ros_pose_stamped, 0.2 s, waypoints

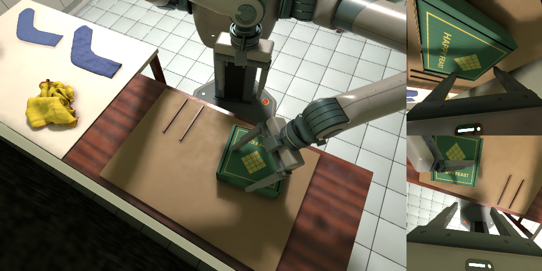R 417 73 186, 2 0 -100, -13 -99 0, 100. L 614 118 90, 24 -57 -79, 89 46 -6, 115. Camera 864 107 746, -44 -17 -88, -22 97 -7
right_pose: {position: {x: 0.4169, y: 0.0732, z: 0.1855}, orientation: {x: -0.998, y: 0.064, z: -0.011, w: 0.000}}
right_gripper: {position: 0.0999}
left_pose: {position: {x: 0.6138, y: 0.1179, z: 0.0905}, orientation: {x: 0.483, y: 0.813, z: -0.194, w: 0.261}}
left_gripper: {position: 0.1149}

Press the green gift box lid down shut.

right_pose: {position: {x: 0.4172, y: 0.0734, z: 0.1853}, orientation: {x: -0.998, y: 0.064, z: -0.011, w: 0.000}}
left_pose: {position: {x: 0.6160, y: 0.1206, z: 0.1113}, orientation: {x: 0.485, y: 0.813, z: -0.190, w: 0.260}}
